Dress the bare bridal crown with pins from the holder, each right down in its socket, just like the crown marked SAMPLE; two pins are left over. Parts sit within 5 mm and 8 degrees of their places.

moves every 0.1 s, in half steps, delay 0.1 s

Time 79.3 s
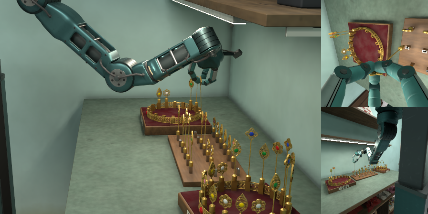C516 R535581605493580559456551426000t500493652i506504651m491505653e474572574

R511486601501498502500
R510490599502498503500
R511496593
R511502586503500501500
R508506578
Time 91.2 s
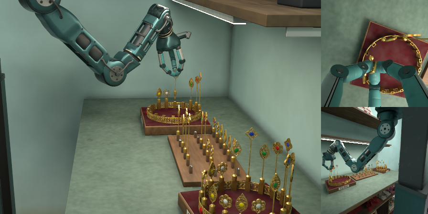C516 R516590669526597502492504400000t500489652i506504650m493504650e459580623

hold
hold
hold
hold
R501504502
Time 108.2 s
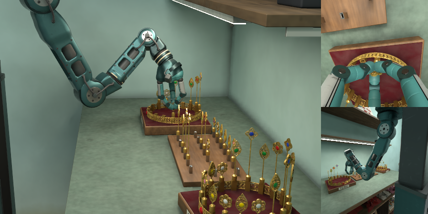C516 R513609622514599503418510556000t500493651i506504651m491505652e444594608

Rt500488501i511506501m493504500
Rt500491502i510506502m493504501
Rt500497501i504502501m497502501
hold
R500494500t500502500i499499500
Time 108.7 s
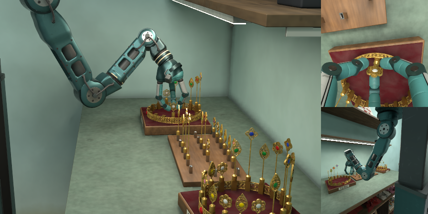C516 R513609622514599503418510556023t500480653i517510653m483510653e443594608

R500476500m501499500
R500458500500502500500
R501452497498504501500
R502454489497506502500
R504458469495510503500
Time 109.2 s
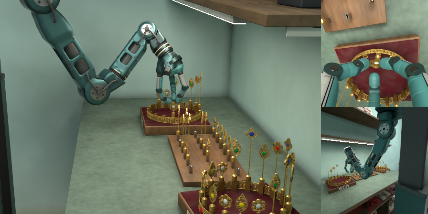C516 R513601622514599502419510558020t500482653i516509652m484509653e449591610

R504462447492512503500
R507468426491512504500
R510472412489514502500
R512476401488516503500
R513478396488516503500
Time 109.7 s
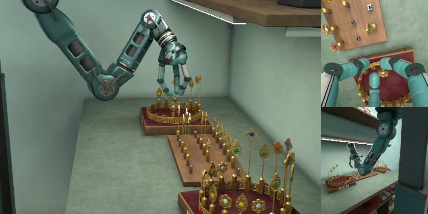C516 R514592606511599494425513565020t500482653i516509652m484509653e455588607

R513480391488516503500
R513484391488516503500
R512486394488516503500
R513490399488516503500
R511492407489514502500
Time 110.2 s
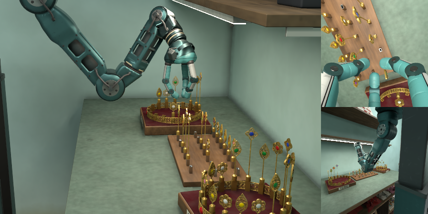C516 R518587577506598482435517574020t500482653i516509652m484509653e462585597

R510494420491512501500
R506496436494510502500
R504496455494506502500
R504498476
hold
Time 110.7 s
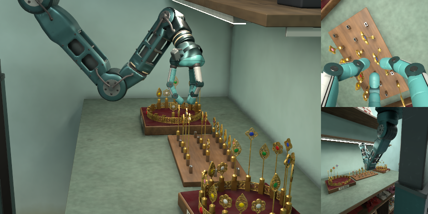C516 R520586557502597475442521579020t500482653i516509652m484509653e465583588

hold
hold
hold
R499518503500502500500
R502536506t500503500i498499500m503498500
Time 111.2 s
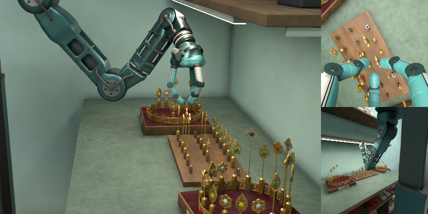C516 R520586556502597474442522579020t500482653i516509652m484509653e465583588

R501540504t500505500i496498500m505497500
R501532502t500505500i496498500
R500518500t500505500i496497500m505497500
R500506500t500505500i496497500m505497500
Rt500505500i496497500m505497500
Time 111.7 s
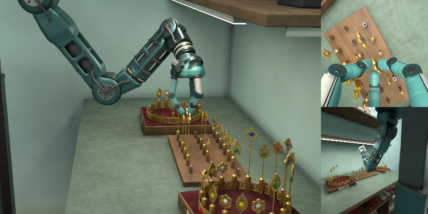C516 R520594557501597474443522579010t500487653i513507653m489507653e460586589

Rt500505500i495497500m505497500
Rt500501499i498499499m502499499
Rt500505497i492495495m508496495
Rt500510494i486492491m513492491
R500498500t500513492i483490488m517490488
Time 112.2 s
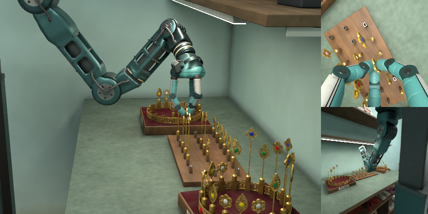C516 R520594557502597474443522579003t500491653i510506653m493504653e460586589

R500484500t500512493i483490489m516491489
R498468501499500498500
R488462510495498496500i484491490
R475464524490494495500
R461468542486490497500
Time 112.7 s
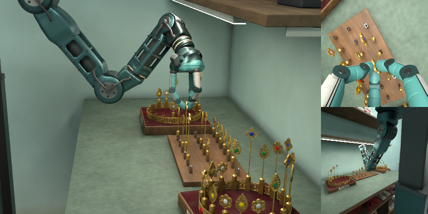C516 R519588559504596472443525578000t500493651i510506652m494503652e461586591

R448474560487488502500
R446480578489486502500
R449486590492484503500
R455490599494482502500
R462492603496480501500
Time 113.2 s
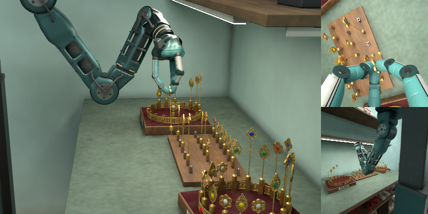C516 R507582575509593463435533568000t500493651i510506652m494503652e455589601

R471494610499476498500
R477494611500474500500
R484494611499472503500
R492494613501470504500
R499494613502468506500
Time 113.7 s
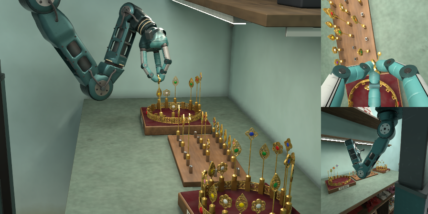C516 R500580604517592464421535551000t500493651i510505652m494503652e448590616

R507492610504468509500
R518494608505466511500
R527494607505466511500
R538498602505466508500
R547500601507466507500
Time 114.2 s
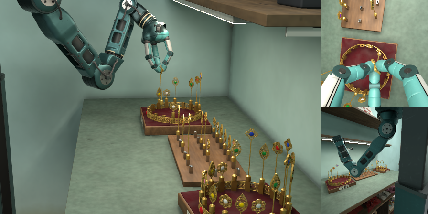C516 R503578634519594471407527525000t500493651i510505652m494503652e449583629

R553504596507468507500
R558506593506472506500
R560508585507474503500
R556508575506478501500
R548506559506482501500
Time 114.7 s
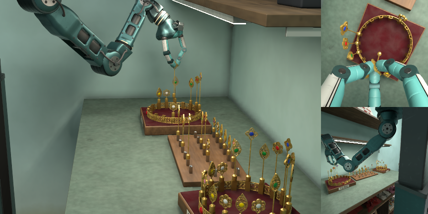C516 R517579660520596480402520499000t500493651i510505652m494503652e455574637

R537504543504486499500
R521502522
hold
hold
R501500497502500499500
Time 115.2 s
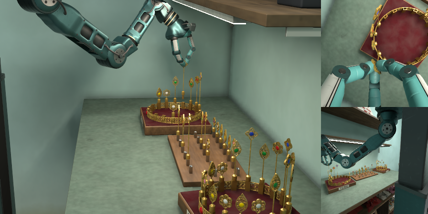C516 R524580670521596484403520490000t500493651i510505652m494503652e458569640

R502502499
R503504501503500501500
R506506501504502502500
R504508502
R501510502
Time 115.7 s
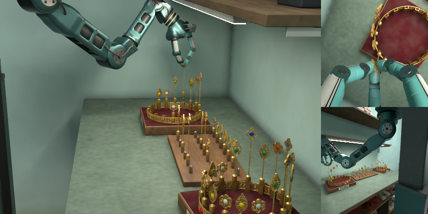C516 R525581670521597486402519491000t500493651i510505652m494503652e459569639

R500510500
R499510498
R500512500
R500512500
R500510500
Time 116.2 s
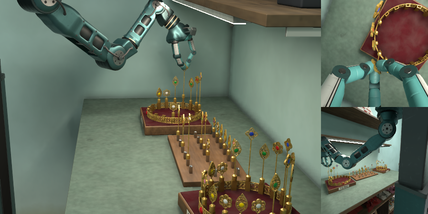C516 R525584670521597487402519491000t500493651i510505652m494503652e458570639

R500510500
R500512500
R499512498
R499512498
R500510500
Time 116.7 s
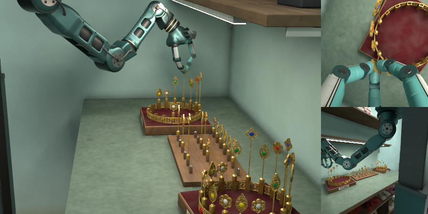C516 R525587670521597486402519491000t500493651i510505652m494503652e457571638

R500508500
R500506500
R500500500
hold
hold
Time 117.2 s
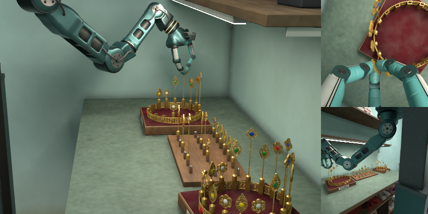C516 R525588670521597487402520491000t500493651i510505652m494503652e457572638

hold
hold
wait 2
Rt500506496i488493493m510494493
Rt500497499i498499497m499500498
Rt500490501i505503500m491505500
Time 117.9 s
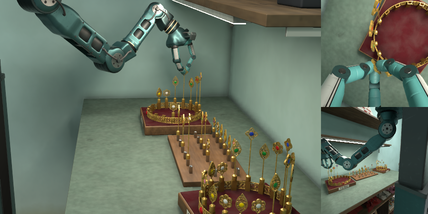C516 R525588670521597487402519491000t500493651i510506652m494503652e457572638

Rt500489501i507504500m490506501
Rt500489502i507504501m489506502
Rt500496501i504502501m494503501
Rm498501500
R500498500t500501500i499500500m501500500
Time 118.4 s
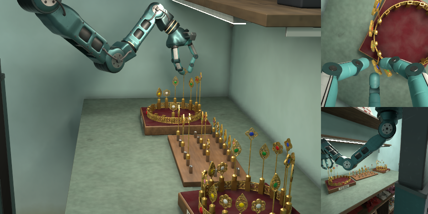C516 R525588670521597487402519491022t500480653i517510652m483510652e457572638

R500482500
R500462500
R501452497501504497500
R500456493501508494500
R497468473500512493500
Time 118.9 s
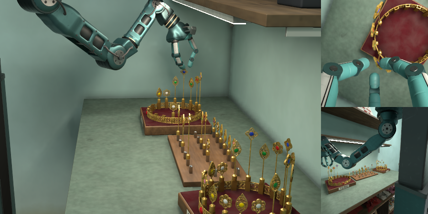C516 R525582670521597487402520492021t500481653i516509652m484509652e458569639

R496482446501518490500
R497496418502524489500
R500506402503528491500
R504512392505530492500
R509514389506532494500
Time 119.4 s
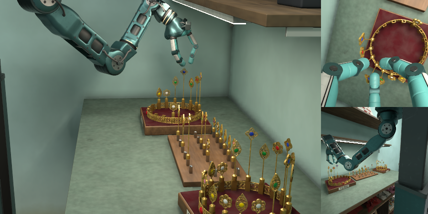C516 R525578654527595484405529510021t500481653i516509652m484509652e458574634

R509516389508534495500
R510518391509536496500
R512520390511538498500
R513522389512538500500
R514524390510536501500
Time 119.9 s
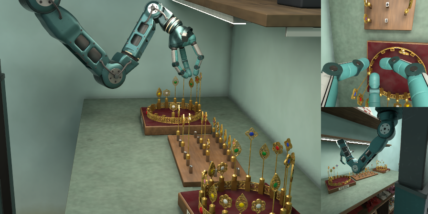C516 R527582624526595484415530542021t500481653i516509652m484509652e459582619

R515526392510536501500
R517526394508534502500
R517526394508532502500
R514526398507528503500
R513524406507524503500
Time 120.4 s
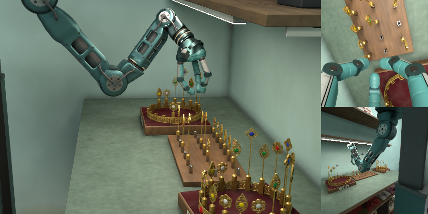C516 R531589595520597486433524570021t500481653i516509652m484509652e462584604

R512518423505520504500
R511514443504516502500
R506508470501510502500
hold
R500498500
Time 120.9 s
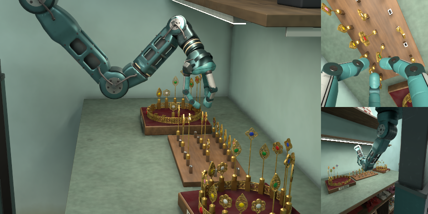C516 R534594576515598488445518582021t500481653i516509652m484509652e465583595

hold
R500502500
R501520502
R501542504500498500500t500503500i498499500m502499500
R499548503t500505500i496498500m504498500
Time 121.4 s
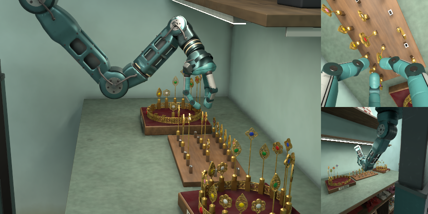C516 R534595576515598487446519582021t500481653i516509652m484509652e464583595

R500540500t500505500
R500522500t500505500i496498500m504498500
R500508500t500505500i496497500m504497500
Rt500505500i496498500m504497500
Rt500505500i496497500m505497500
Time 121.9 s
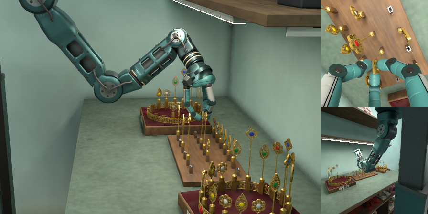C516 R534604577515598487445519581009t500488653i512507653m488507653e460586595

Rt500501500i499500500m505497500
Rt500504498i494496497m505497497
Rt500508495i487493492m510494493
Rt500513492i482490488m515491488
R500492500
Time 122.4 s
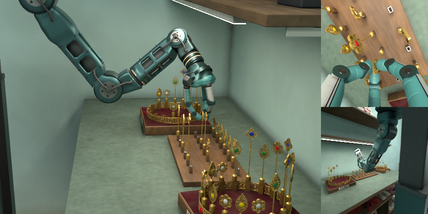C516 R534604577515598487445519581002t500492652i510506653m493504652e460586595

R500484500
R499478498502502496500m513493491
R496476498506506494500
R492476498511512488500
R488476500516518485500
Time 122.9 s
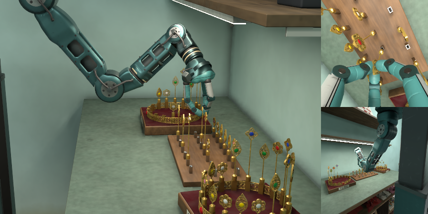C516 R533600577517598489447518583000t500493651i510505652m494504651e461586594

R484480505521520481500
R486482512523522480500
R485486514526522481500
R485488517526522481500
R486490519526522481500
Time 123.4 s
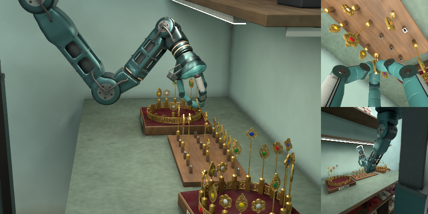C516 R530594579533594503466509594000t500493651i509505652m494504651e459588593

R485492521526522481500
R485494524526522481500
R486494526524522482500
R489496527527522483500
R490500528527522483500
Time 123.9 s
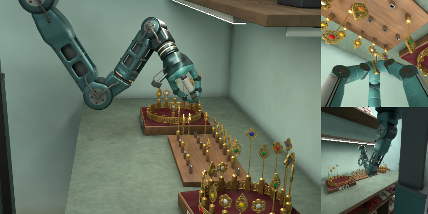C516 R527592585552584515486490599000t500493651i509505652m494504651e452592593

R493500529527522483500
R494500530527520483500
R495500532527520483500
R496500534528522484500
R497500533528522484500
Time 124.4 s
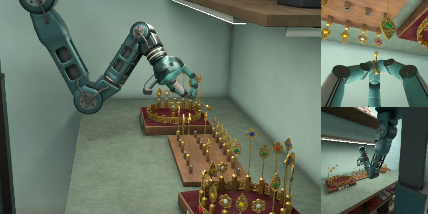C516 R525591595570568523504464593000t500493651i509505652m494504651e442596594

R496502531529522486500
R497500533530522488500
R497500533531522489500
R498502530531522489500
R498504530532520491500
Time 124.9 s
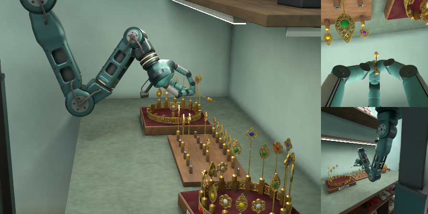C516 R525591603582552523516439578000t500493651i509505652m494504651e435599596

R499504527532520494500
R499504524531522496500
R500506522532522498500
R499510520532522498500
R499510517533520500500
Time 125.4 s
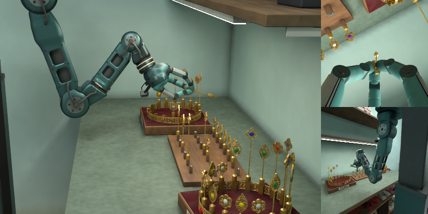C516 R525592610589541519526419552000t500493651i509505652m494504651e431600597

R498508516533520500500
R499508513533522503500
R499508513532522505500
R499506513532522505500
R499506513531522504500
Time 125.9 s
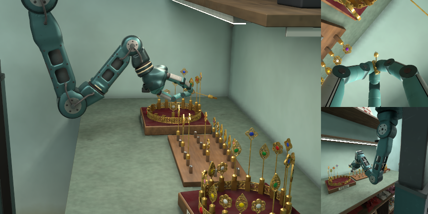C516 R524594614592538513535408519000t500493651i509505652m494504651e430600597

R500504512532522505500
R499502510532522505500
R498502508530522506500
R498502508530522506500
R499500510530522509500
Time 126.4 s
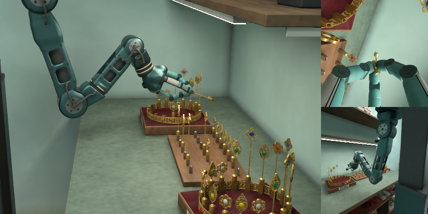C516 R524595617591540504540410484000t500493651i509505652m494504651e431600597

R499500510530522509500
R498500508530524509500
R498498508528524510500
R499498510527524511500
R499498510527526511500
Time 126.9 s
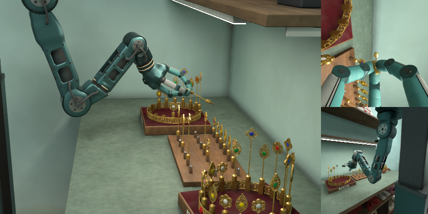C516 R524595619588548496541422452000t500493651i509505652m494504651e435599599

R498498508527526511500
R498496508527524511500
R498496504517516508500
hold
R500500500
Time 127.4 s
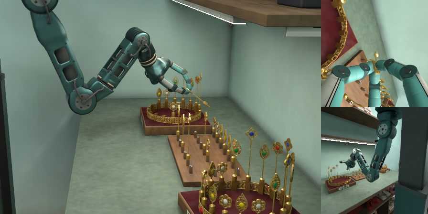C516 R523595621582557490535438430000t500493651i509505652m494504651e438597600

hold
R500500500501500502500
R499498503509510506500
R499496506518522510500
R498494508523526514500
R497492507525528512500
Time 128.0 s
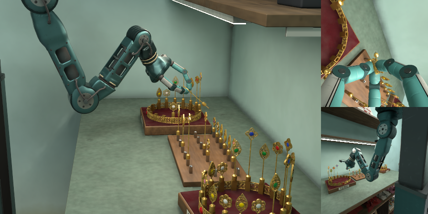C516 R523595621578561488532444423000t500493651i509505652m494504651e439597601

R499492506523528514500
R499492506523528514500
R499492503523528514500
R498494504523528514500
R499494506521528515500
